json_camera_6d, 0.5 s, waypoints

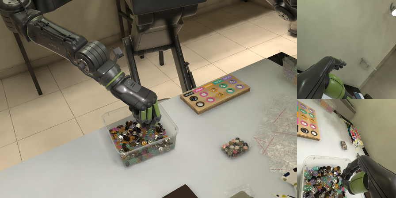R -6 66 762, 13 87 47, 94 4 -34, 0, tips 15 40 123, 23 52 124, 7 55 124, -10 42 58, -22 41 53. L 309 -243 599, -78 52 -36, -55 -28 78, 96, tips 15 12 123, 21 -106 124, 4 -106 125, -13 -107 122, -28 -104 102. Camera 602, -9 -78 -62
{"right": {"position": [-0.006, 0.066, 0.762], "rotation": [0.315, -0.483, 0.817, 0.940, 0.040, -0.339], "gripper": 0.000, "thumb": [0.015, 0.040, 0.123], "index": [0.023, 0.052, 0.124], "middle": [0.007, 0.055, 0.124], "ring": [-0.010, 0.042, 0.058], "little": [-0.022, 0.041, 0.053]}, "left": {"position": [0.309, -0.243, 0.599], "rotation": [-0.308, -0.804, -0.508, -0.551, -0.285, 0.785], "gripper": 0.096, "thumb": [0.015, 0.012, 0.123], "index": [0.021, -0.106, 0.124], "middle": [0.004, -0.106, 0.125], "ring": [-0.013, -0.107, 0.122], "little": [-0.028, -0.104, 0.102]}}

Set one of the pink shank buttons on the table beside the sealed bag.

{"right": {"position": [0.089, 0.040, 0.765], "rotation": [-0.272, -0.347, 0.898, 0.941, -0.292, 0.172], "gripper": 0.000, "thumb": [0.015, 0.041, 0.123], "index": [0.023, 0.052, 0.124], "middle": [0.006, 0.054, 0.124], "ring": [-0.010, 0.041, 0.059], "little": [-0.021, 0.040, 0.054]}, "left": {"position": [0.309, -0.243, 0.599], "rotation": [-0.308, -0.805, -0.507, -0.551, -0.284, 0.785], "gripper": 0.096, "thumb": [0.015, 0.012, 0.123], "index": [0.021, -0.106, 0.124], "middle": [0.004, -0.106, 0.125], "ring": [-0.013, -0.107, 0.122], "little": [-0.028, -0.104, 0.102]}}
